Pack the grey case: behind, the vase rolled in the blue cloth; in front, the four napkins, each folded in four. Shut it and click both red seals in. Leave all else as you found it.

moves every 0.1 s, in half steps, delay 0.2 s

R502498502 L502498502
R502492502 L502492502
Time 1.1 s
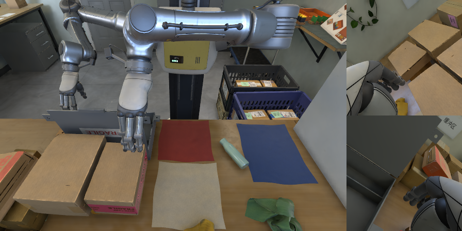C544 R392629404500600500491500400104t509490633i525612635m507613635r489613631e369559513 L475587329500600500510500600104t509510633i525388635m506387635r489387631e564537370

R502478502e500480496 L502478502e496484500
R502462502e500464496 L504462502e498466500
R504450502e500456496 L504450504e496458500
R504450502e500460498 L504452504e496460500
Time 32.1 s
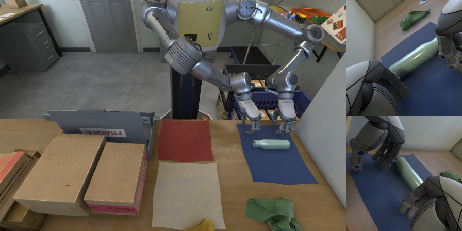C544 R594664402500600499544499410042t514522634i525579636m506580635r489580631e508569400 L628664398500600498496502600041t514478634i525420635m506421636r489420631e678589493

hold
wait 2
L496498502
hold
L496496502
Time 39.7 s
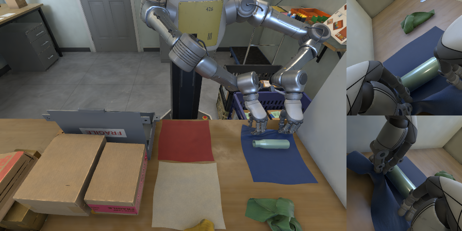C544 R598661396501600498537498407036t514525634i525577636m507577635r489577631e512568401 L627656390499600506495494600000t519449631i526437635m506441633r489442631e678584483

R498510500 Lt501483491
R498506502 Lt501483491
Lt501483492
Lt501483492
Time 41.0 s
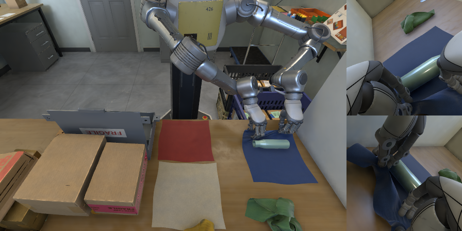C544 R599665395501600499537498407003t519550626i523565632m506574633r489578631e513570402 L627656390499600506495494600000t519449631i526437635m506441633r489442631e678584483

Rt497496503i500497500m500498501 Lt501483491
R500498498t497492503i500499500m500501501r500497500 Lt501483492
Rt497486505i501503501m500503501r500501500 Lt501483492
R500498500t496482506i501508503m500504502r500503500 Lt501483492
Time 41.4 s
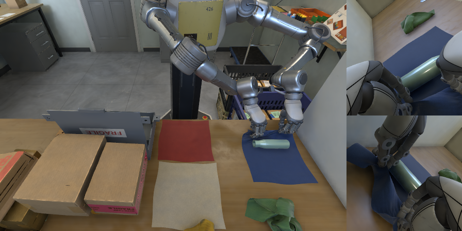C544 R599665395501600498537498407002t519548629i524564633m506568633r489570631e513570402 L627656390499600506495494600000t519449631i526437635m506441633r489442631e678584483

R498498500t498487504i501506502m501502502r500501500 Lt501483491
R498500498t498490502i501504501 Lt501483491
Rt499496501i500500501r500498500 Lt501483491
R498502500t500500501i500499500r500496500 Lt501483492
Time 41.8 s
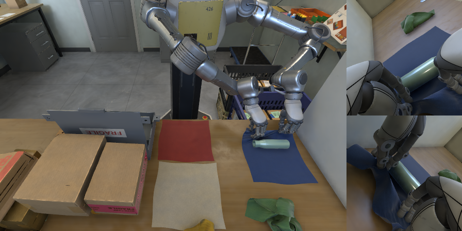C544 R599665394501600498537498407021t516534633i525571635m507571635r489572632e513570402 L627656390499600506495494600000t519449631i526437635m506441633r489442631e678584483

R498502500t501511498i499494499m499497499r500495500 Lt501483492
Rt502525491i498486495m499492497r500496500 Lt501483492
R498504498t504536483i498480492m499488496r500497500 Lt501483491
R500500498t503528485i498483493m500490496r500497500 Lt501483491
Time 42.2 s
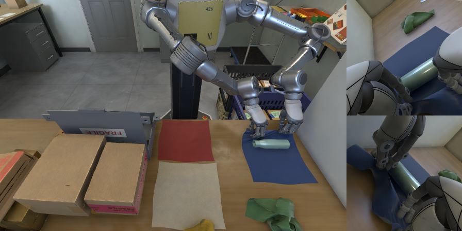C544 R599665394501600499537498407004t518545631i524563634m506567634r489567632e513570402 L627656390499600506495494600000t519449631i526437635m506441633r489442631e678584483

R498498498t502523487m500494498 Lt501483491
Rt501520489i497482493m500497499r500497500 Lt501483492
R498500498t502521488i497481492m500497499r500497500 Lt501483492
R500500498t502522488i497480492m500496499r500497500 Lt501483492
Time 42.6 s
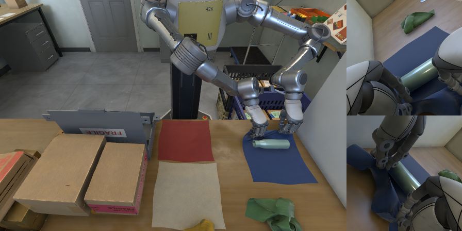C544 R599665393501600498537498407000t520553628i524563634m506558631r489563632e513570402 L627656390499600506495494600000t519449631i526437635m506441633r489442631e678584483

Rt502522487m500496499r500497500 Lt501483491
R498502498t502522488i497478491 Lt501483491
Rt502521488i498477490m500496499r500498500 Lt501483491
Rt502521488i498476490 Lt501483492
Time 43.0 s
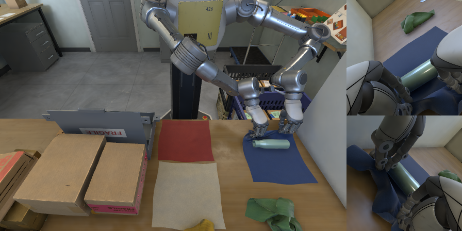C544 R600665393501600498537498407000t520556628i523564635m506555631r489560632e513570402 L627656390499600506495494600000t519449631i526437635m506441633r489442631e678584483

Rt501520488m500496499r500498500 Lt501483492
Rt501518489i491482492r500498500 Lt501483492
Rt496480509i494503502m500508505 Lt501483491
R498500502t496483509i495499502m500505505r500496500 Lt501483491
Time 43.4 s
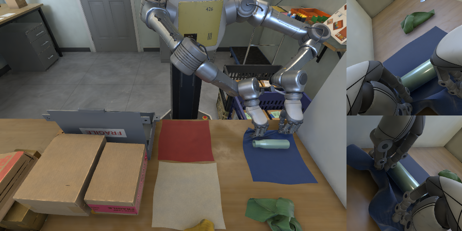C544 R600665392501600498537498407000t522564625i530557633m506552630r489557632e513571402 L627656390499600506495494600000t519449631i526437635m506441633r489442631e678584483

Rm500502504r500494500 Lt501483491
Rt498488506i496494500m500497501 Lt501483492
Rt498491505i497492498m500496500 Lt501483492
R496504500i497492498m500495500 Lt501483492
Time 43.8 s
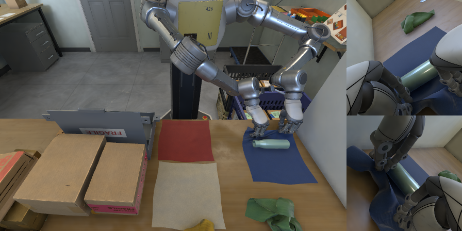C544 R600665393501600498537498407000t520557630i528559637m506555635r489552632e513570402 L627656390499600506495494600000t519449631i526437635m506441633r489442631e678584483

R496498500t499494504 Lt501483491
Rt499502499i495487496m500496498 Lt501483491
Rt502521489i492477491m500492495 Lt501483491
Rt504534478i490470485m499488492 Lt501483492
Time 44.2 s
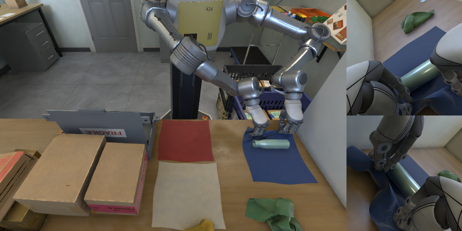C544 R600665392501600498537498407000t519554633i528559637m506552636r489551632e513570402 L627656390499600506495494600000t519449631i526437635m506441633r489442631e678584483

Rt504533479 Lt501483492
Rt504532480m499491495 Lt501483492
Rt503530481i489472486 Lt501483491
Rt503529481 Lt501483491
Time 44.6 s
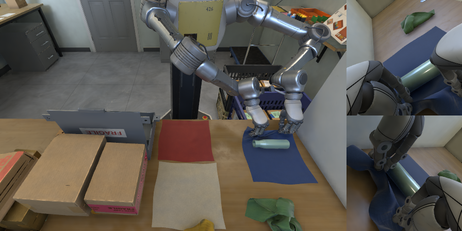C544 R599665392501600498537498407000t520558631i529558637m505542629r489551632e513570402 L627656390499600506495494600000t519449631i526437635m506441633r489442631e678584483

Rt503529481 Lt501483491
Rt503529481 Lt501483492
Rt503529481 Lt501483492
Rt503529481 Lt501483492
Rt503529481 Lt501483491
Rt503529481 Lt501483491
Rt503529481 Lt501483491
Rt503529481 Lt501483492
R498496502t503528481 Lt501483492
R498492502t501519489i491478490m500504502r500503500 Lt501483492
R498488502t499503498i494487495m500509504 Lt501483491
R496482504t497487503i496498498m500515506r500505499 Lt501483491
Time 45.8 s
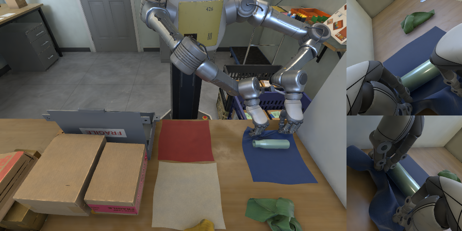C544 R600664392501600498537498407000t520558631i529558637m505541629r489551631e513570402 L627656390499600506495494600000t519449631i526437635m506441633r489442631e678584483

R494478506t498489503i497497498m501511504r500503500 Lt501483491
R492476510t498487502i498500499m501510503r500506500 Lt501483492
R490478514500502500500t498490502m501506502r500503501 Lt501483492
R488480518500504500500t498488502i499503500m500508502r500505500 Lt501483492
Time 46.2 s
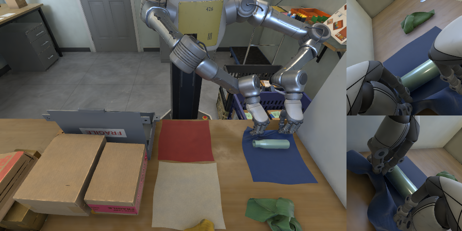C544 R599661393501600498537498407000t519552632i527559636m506553634r489556631e512567401 L627656390499600506495494600000t519449631i526437635m506441633r489442631e678584483

R486480522500504500500t499495500i499502500m500503500r500502500 Lt501483491
R484484524500504500500t499495500i499505500m500505500r500505500e500488498 Lt501483491
R486488524t500498500i499502500m500502500r500502500 Lt501483491
R488492518t499496500i500504499m500505500r500505500 Lt501483492
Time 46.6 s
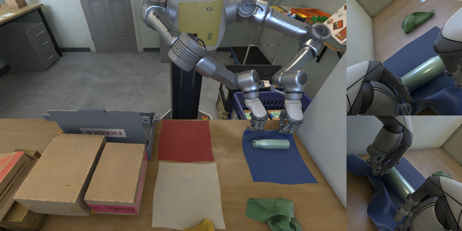C544 R596656398501600498534498406006t517539634i525562636m506561635r489561631e511564400 L627656390499600506495494600000t519449631i526437635m506441633r489442631e678584483

R490496514500502500500t499494501i500506500m500507500r500507500 Lt501483492
Rt499491500i500509500m500509500r500510500 Lt501483492
R498498504t498490500i500510500m500510500r500510500 Lt501483491
Rt498490500i500510500m500510500r500510500 Lt501483491
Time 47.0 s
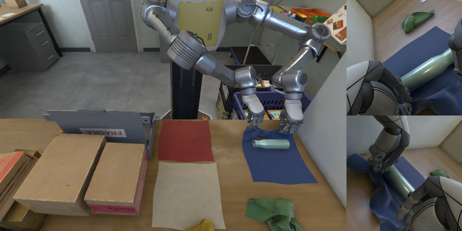C544 R595656401501600498533498406017t516534634i525567636m506568635r489568631e510564400 L627656390499600506495494600000t519449631i526437635m506441633r489442631e678584483

R498498502r500506500 Lt501483491
Rm500503500 Lt501483492
Rt500499500 Lt501483492
Rt499496501i499505501m500496498r500499500 Lt501483492
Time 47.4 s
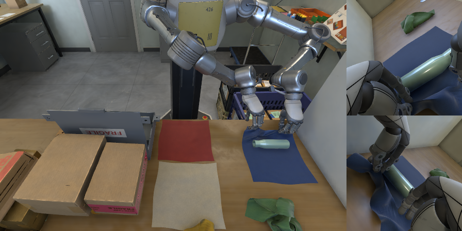C544 R595656401501600498533498406039t514523634i525578636m506579635r489579631e510564400 L627656390499600506495494600000t519449631i526437635m506441633r489442631e678584483

Rt498487502i497516502m499482486r499488495 Lt501483491
Rt496476500i495526500m499470465r499468474 Lt501483491
Rt496474498i494526498m500476456r500466452 Lt501483491
Rt497481497i494516497m501489464r500481452 Lt501483492
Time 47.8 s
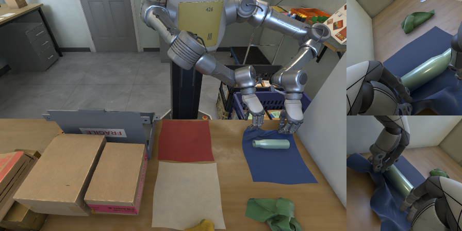C544 R595656401501600498533498406052t512509636i522596638m505557617r489561622e510564400 L627656390499600506495494600000t519449631i526437635m506441633r489442631e678584483

Rm501497485r501498473 Lt501483492
Rm501499494r501500491 Lt501483492
Rm500501497r501501495 Lt501483491
Rt500502500i500499500m500501497 Lt501483491
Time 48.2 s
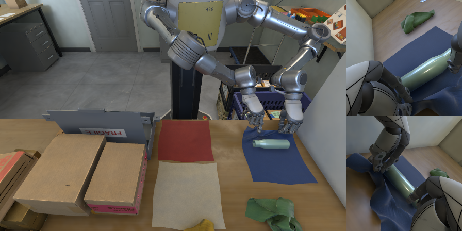C544 R595656401501600498533498406073t509490633i516612634m507546583r489543575e510564400 L627656390499600506495494600000t519449631i526437635m506441633r489442631e678584483

R500498500500498500500t500505501i500497501 Lt501483491
R502498500t500512502i500490503m500500497r500500497 Lt501483492
R504498498500496500500t500503500i500495501m501500500r499500500 Lt501483492
R504498498500492500500t500501500i500497501m500500501r500500501 Lt501483492
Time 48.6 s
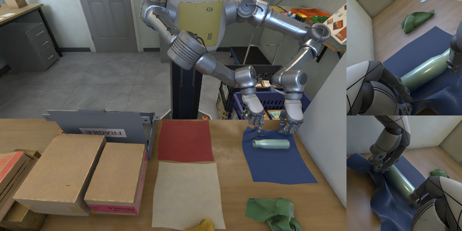C544 R595656400501600498534498406065t510496634i516608636m507547580r490544570e511564400 L627656390499600506495494600000t519449631i526437635m506441633r489442631e678584483

R504500496500492500500t499503501i500496501m500500499r500500499 Lt501483491
R506500496500492500500t500501499i500500499m499500500r500500501 Lt501483491
R506500498500490500500t501503499i500497499m500500501r500500501 Lt501483491
R506502498500490500500t501505499i500497498 Lt501483492
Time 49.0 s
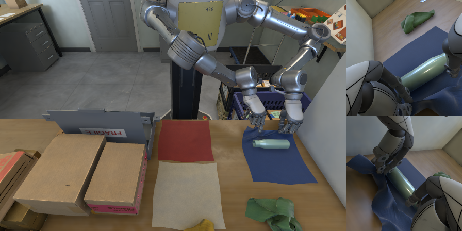C544 R597656399501600499539498408059t510500635i516602637m507547579r489544570e511564400 L627656390499600506495494600000t519449631i526437635m506441633r489442631e678584483

R504502498498492500500t501508500i500496498 Lt501483492
R504502498500492498500t502510500i500495499 Lt501483492
R502504498t502511500i500493500 Lt501483491
R500504498t502511500i500490500e504502502 Lt501483491
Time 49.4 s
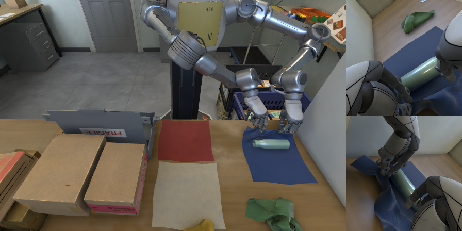C544 R598657399501600498545498411048t512508634i516597635m507547581r489544571e510564400 L627656390499600506495494600000t519449631i526437635m506441633r489442631e678584483

R500506500t501503500i500489500 Lt501483491
R500508500t500502500i500495500 Lt501483492
R500510500t500501500i500495500 Lt501483492
R500512500i500495500 Lt501483492
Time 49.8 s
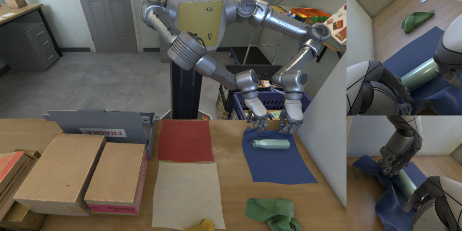C544 R599659398501600499546498411034t513516634i516585635m507547581r489544571e511565400 L627656390499600506495494600000t519449631i526437635m506441633r489442631e678584483

R498514502i500496500 Lt501483491
R498514502t501503500 Lt501483491
R498516502 Lt501483491
R498516502t500501500i500498500 Lt501483492
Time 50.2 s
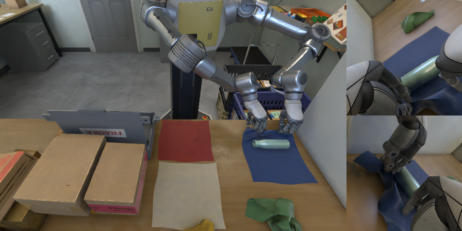C544 R599662398501600499546498411030t513518634i516581635m507547581r489544571e511568401 L627656390499600506495494600000t519449631i526437635m506441633r489442631e678584483

R498512502t500505499i500493499m500500498r500500498 Lt501483492
R498508502t500502500i499500500m500500499r500499500 Lt501483492
Ri500502500r500500501 Lt501483491
Rm500500501r500500501 Lt501483491
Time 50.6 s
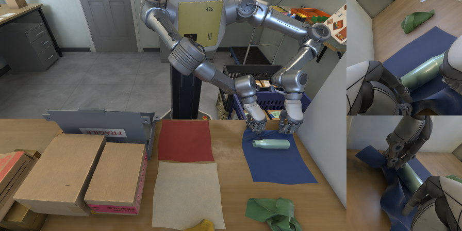C544 R599665398501600499546498411025t514522634i516578635m507547579r489543571e511571401 L627656390499600506495494600000t519449631i526437635m506441633r489442631e678584483

Lt501483491
Rt500499500 Lt501483492
Rt500500501i500499500 Lt501483492
Rt500502500i500498500 Lt501483492
Rt500507499i500493499m500500498r500500498 Lt501483491
Rt501512498i501489498m500500496r500500497 Lt501483491
R498500500498500500500t500507499i500494499r500500497 Lt501483491
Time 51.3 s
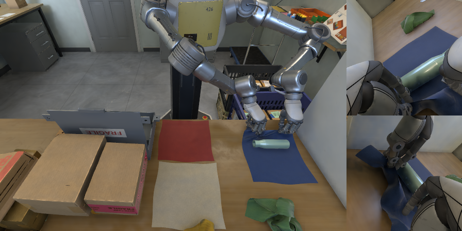C544 R599665398501600499546499411024t514523634i517579635m507547580r489543571e511570401 L627656390499600506495494600000t519449631i526437635m506441633r489442631e678584483

Rt499496501i499504501m500500503r500500502 Lt501483492
Ri499506502m500500502 Lt501483492
Rt499496501i499502501m500500503r500500502 Lt501483492
Rt500501500i501497500 Lt501483491
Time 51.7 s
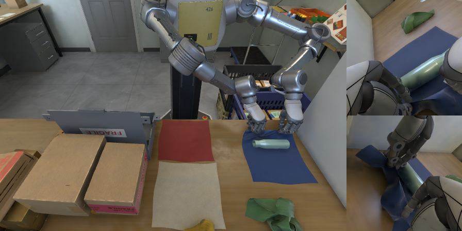C544 R599665398501600498546498411016t515529633i516575635m507547579r489543570e511570401 L627656390499600506495494600000t519449631i526437635m506441633r489442631e678584483

Rt500507499i501492498m500500498r500500497 Lt501483491
Rt500501501i500497500m500501500r500501500 Lt501483491
Rt500501500i500498500r500500501 Lt501483492
Rt500505499i500495499m500500499r500500499 Lt501483492
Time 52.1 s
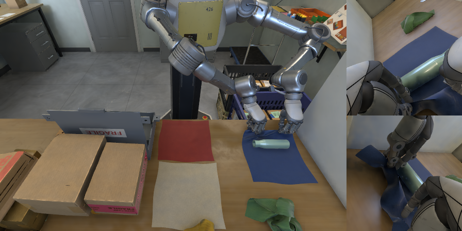C544 R599665398501600498546498411013t515530633i517571634m507547578r489543570e511571401 L627656390499600506495494600000t519449631i526437635m506441633r489442631e678584483

Rt500506499i500493499m500500496r500500497 Lt501483492
Rt499498501i499502501m500500501r500500501 Lt501483491
Rt499498501i499503501 Lt501483491
Rt500503499i501497499m500500502r500500501 Lt501483491
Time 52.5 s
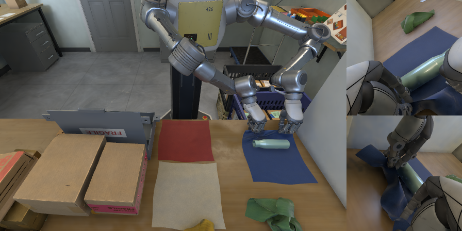C544 R599665398501600498546498411007t516534633i517568635m507547577r489544569e511571401 L627656390499600506495494600000t519449631i526437635m506441633r489442631e678584483

Rt500499501i500498500m500500501r500500501 Lt501483492
R498500502t499500500i500498500r500500499 Lt501483492
Rt500504499i500496499m500500498r500500498 Lt501483492
Rt500509497i501490497m500500496r500500497 Lt501483491
Rt500509498r500500497 Lt501483491
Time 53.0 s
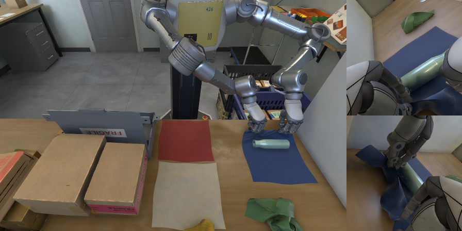C544 R599665398501600498546498411007t516535633i517568635m507547580r489544571e511571401 L627656390499600506495494600000t519449631i526437635m506441633r489442631e678584483

Rt500505499m500500497r500500497 Lt501483491
Rt499503500i500498500m500500497r500500497 Lt501483492
Rt499503500i500498500m500500497r500500497 Lt501483492
Rt499503499i500497499m500500497r500501497 Lt501483492
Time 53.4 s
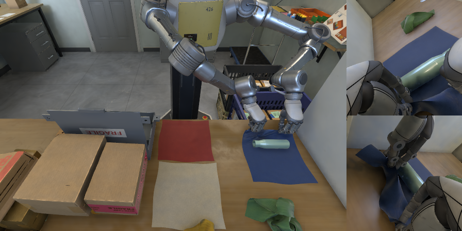C544 R599665398501600498546498411000t517542632i518559633m507547575r489544567e511571402 L627656390499600506495494600000t519449631i526437635m506441633r489442631e678584483

Rt500504499i501496499m500500497r500501497 Lt501483491
Rt500504499m500500497r500501497 Lt501483491
Rt500504499m500500497 Lt501483491
Rt500505499i501495499m500501498r500501498 Lt501483492
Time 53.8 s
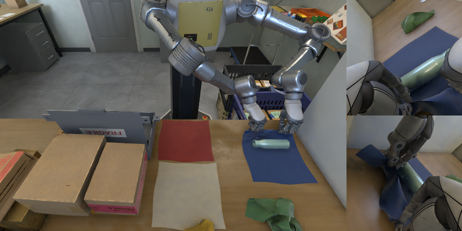C544 R599665398501600498546498411000t517543632i518559633m507547570r489545562e511571402 L627656390499600506495494600000t519449631i526437635m506441633r489442631e678584483

Rt500505499r500502499 Lt501483492
Rt500505498m499501499 Lt501483492
Rt500506498i500494498 Lt501483491
Rt500506498 Lt501483491
Rt500506498 Lt501483491
Rt500506498i501494498 Lt501483492
Rt500506498 Lt501483492
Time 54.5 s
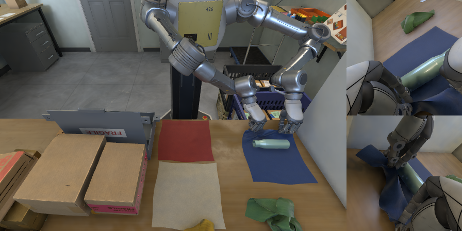C544 R599665398501600498546498411000t517543633i518559634m507548568r489547560e511571402 L627656390499600506495494600000t519449631i526437635m506441633r489442631e678584483

Rt500506498 Lt501483492
Rt500506498 Lt501483491
Rt500506498 Lt501483491e492532508
Rt500506498 Lt501483491e484564522
Rt500506498 Lt501483492e476578524
Rt500507498 Lt501483492e470582522
Rt500507498 Lt501483492e462588520
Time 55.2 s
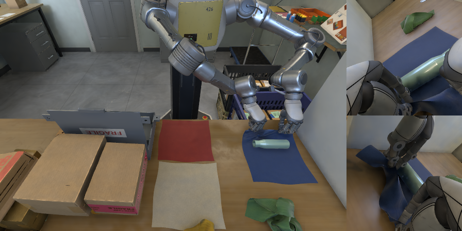C544 R599665398501600498546498411000t517543633i518559634m507548568r489547560e511571402 L627656390499600506495494600000t519449631i526437635m506441633r489442631e675594487

Rt500507498 Lt501483491e454590518
Rt500507498 Lt501483491e446588514
Rt500507498 L496498500t501483491e438588510
Rt500507498i501493498 Lt501483492e440576504
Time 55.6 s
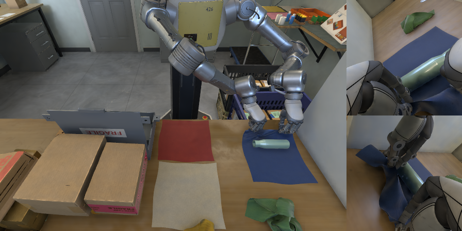C544 R599665398501600498546498411000t517543633i518559634m507548568r489547560e511571402 L627656390499600506495494600000t519449631i526437635m506441633r489442631e666613491

Rt500507498 L498498502t501483492
Rt500507498 Lt501483492
Rt500508497i501492497 Lt501483491
Rt500508497 Lt501483491
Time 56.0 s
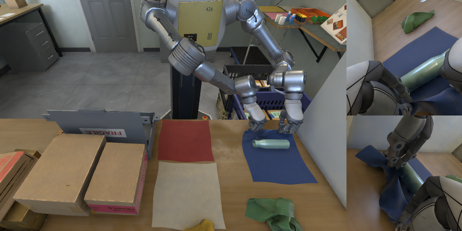C544 R599665398501600498546498411000t517543633i518559634m507548568r489547560e511571402 L627656390499600506495494600000t519449631i526437635m506441633r489442631e658622493

Rt500508497 Lt501483491
R496498502t500508498 Lt501483492
R496492502t500508498e504490500 Lt501483492
R494486500t500508497 Lt501483492
R492482500t500508497 Lt501483491
R488478498t500508497 Lt501483491
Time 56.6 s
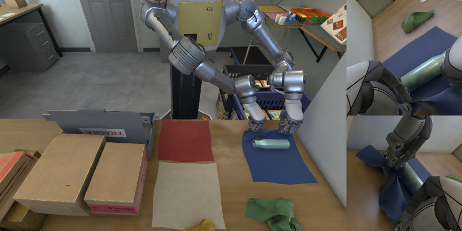C544 R599664398501600498546498411000t517543633i518559634m507548568r489547560e511569401 L627656390499600506495494600000t519449631i526437635m506441633r489442631e659622493

R486476496502500500500t500508497 Lt501483491
R484476494504500502500t500508497 L496496500t501483492
R482476492504500502500t500508497 L496496498t501483492
R480478486504500502500t500508497 L496496496t501483492
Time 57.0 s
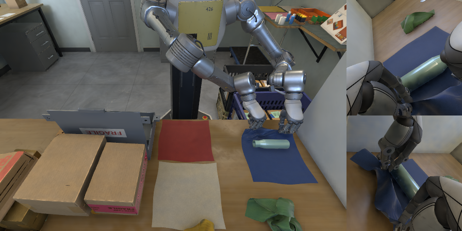C544 R596659397501600500546499411000t517543633i518559634m507548568r489547560e508565399 L627656390499600506495494600000t519449631i526437635m506441633r489442631e658622492

R478480484506500504500t500508497 L496494494t501483491
R482482484506500504500t500508497 L496492494502498498500t501483491
R484484482506500502500t500508498e488478494 L496492494t501483491
R488486480506500502500t500508498 L496492490502498500500t501483492
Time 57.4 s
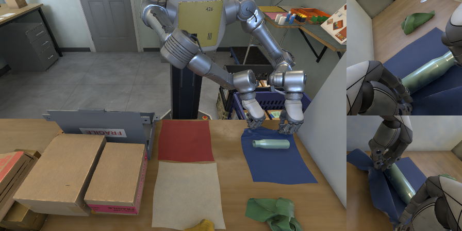C544 R592655394498600503546504411000t517543633i518559634m507548568r489547560e504561397 L626655389500600507495493600000t519449631i526437635m506441633r489442631e658622490

R490486478506500504500t500508497 L496492488504500500500t501483492
R492488478506500504500t500508497 L496492482506500500500t501483492
R492490476506500504500t500508497 L496492478506498500500t501483491
R492490474506500504500t500508497 L496490476506498500500t501483491
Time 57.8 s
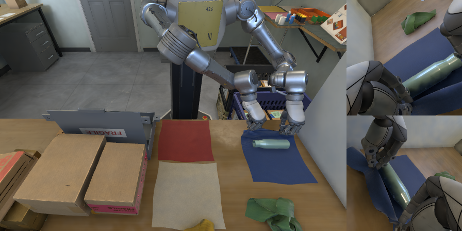C544 R590653389496600508546509412000t517543633i518559634m507548568r489547560e502556397 L626654386500600510494490599000t519449631i526437635m506441633r489442631e657621486

R492490472506500504500t500508497 L494490474506500500500t501483491
R494492472506500502500t500508497 L494490472506500500500t501483492
R494494474504500502500t500508497e502492500 L496490472504498500500t501483492
R494496480504500502500t500508497e504492500 L496492478504498500500t501483492
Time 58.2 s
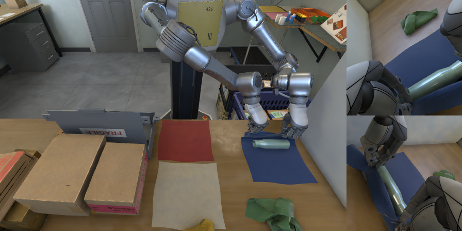C544 R589651383493599513546514412000t517543633i518559634m507548568r489547560e501554396 L625652380499599515493485599000t519449631i526437635m506441633r489442631e656619478

R496496486t500508497e504496500 L496492484t501483491
R498496492t500508498 L496494490502500500500t501483491
R496498498t500508498 Lt501483491
Rt500508497 Lt501483492
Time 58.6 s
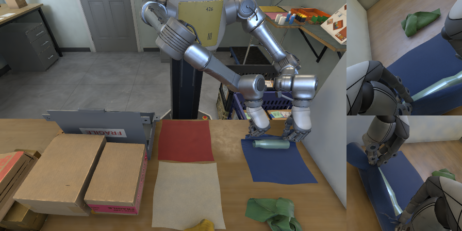C544 R588651379493599515546517413000t517543633i518559634m507548568r489547560e501552396 L624651376499598517493483598000t519449631i526437635m506441633r489442631e654618473

Rt500508497 L498496502498500500500t501483492
R498498502t500508497 Lt501483492
Rt500508497 Lt501483491
Rt500508497 Lt501483491
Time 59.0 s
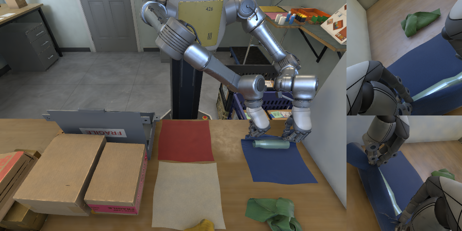C544 R588651379493599515545517412000t517543633i518559634m507548568r489547560e501553396 L624651376499599517493483598000t519449631i526437635m506441633r489442631e654618473

R498498502502500500500t500508497 L500498500t501483491
R498498498502500502500t500508497 L498498498502500500500t501483492
R496498492502500502500t500508497 L498498494504500500500t501483492
R496498486504500502500t500508497 L498498488504500500500t501483492
R496498482506500502500t500508497 L498496482506500500500t501483491
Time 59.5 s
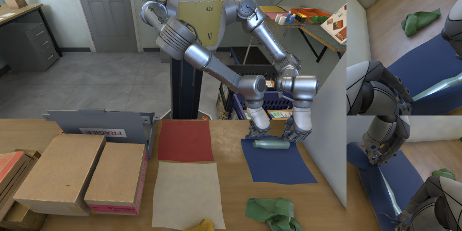C544 R588651379492598516545518413000t517543633i518559634m507548568r489547560e502552396 L624651375499598519493481598000t519449631i526437635m506441633r489442631e654618471

R496498478506500504500t500508497 L498498480508500500500t501483491
R496500474506500504500t500508497 L498500478508500500500t501483492
R498500474508500504500t500508498 L498500476508500500500t501483492
R498500474508500504500t500508498 L498498476508500500500t501483492
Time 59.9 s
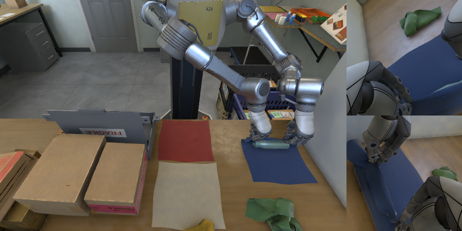C544 R588651374489597521545524414000t517543633i518559634m507548568r489547560e503553397 L624652371498597524493476597000t519449631i526437635m506441633r489442631e652615465

R496500476508500504500t500508497e518506506 L498500476508500500500t501483491
R496502476508500504500t500508497 L498500476510500500500t501483491i497516494
R498502474506500504500t500508497 L498502476510498500500t501483492
R496504474506500504500t500508497 L498504476508498500500t501483492
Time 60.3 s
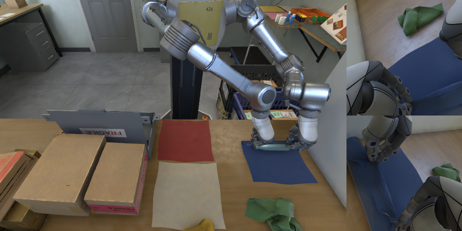C544 R587652368486595528544531416000t517543633i518559634m507548568r489547560e506554398 L624652366498595531493469595000t519449631i526437635m506441633r489442631e649613457

R496508476508500504500t500508497 L498508476508498500500t501483492r500501500
R498512478508500506500t500508497 L498510476508498500500t501483491
R498512480506500506500t500508497 L498512480508498500500t501483491
R498514484506500504500t500508497 L498514484508498502500t501483492
